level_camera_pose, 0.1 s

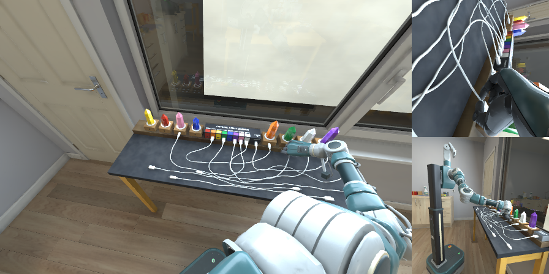R 437 649 473, 10 80 59, -99 0 17, 0, tips 18 37 106, 19 54 108, 7 44 66, -10 41 59, -21 40 54. Base. Head -35 48. Camera 695, 0 74 67, 100 0 0
R609662368510580559401500517000t500500500i500500500m500500500r500500500l500500500 B500500500 E500500

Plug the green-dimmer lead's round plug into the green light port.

R610662369510580559401500517000t500501500i500498499m500500503r500500502l500499502
